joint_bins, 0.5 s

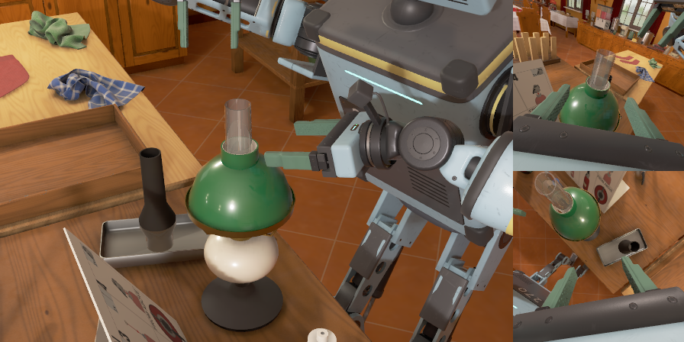R joints 137 50 -62 116 -63 106 -150, 378 -196 434, 21 22 -95, 72 -69 0, 72. L joints 114 59 -77 138 -108 26 -152, 414 42 358, 36 -90 -26, -93 -38 0, 88. Torso joints 423. Base. Camera 960 622 825, -54 -64 -54, -77 64 0

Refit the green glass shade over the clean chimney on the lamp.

129 128 128 128 128 128 128 168 142 154 125 135 178 123 89 205 127 128 128 128
